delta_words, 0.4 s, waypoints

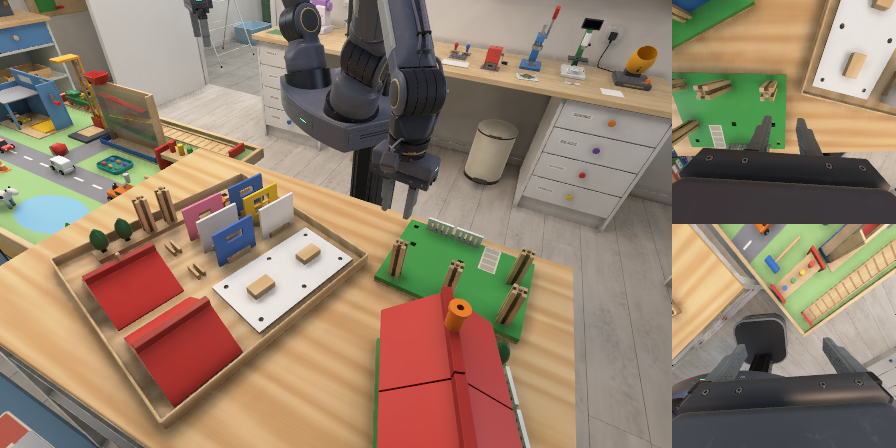R -399 295 1213, 0 100 0, -49 0 87, 110. L 136 421 552, 1 100 0, -83 1 56, 35. Base. Camera 1345, 3 65 76, 100 -4 0

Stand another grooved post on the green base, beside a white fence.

R right 0 tipaway 0 L left 148 away 34 cw 2 B500500500
